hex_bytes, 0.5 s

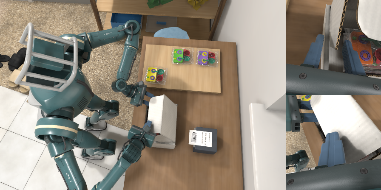R -10 1091 330, 32 58 75, 92 0 -39, 0. L 17 1182 476, 81 55 -19, -23 0 -97, 33. Base. Camera 1319, -3 92 40, 100 3 0

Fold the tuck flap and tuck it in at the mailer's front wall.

800800800800800800FFF73E7D66B046C7E0A5BBF1800800800
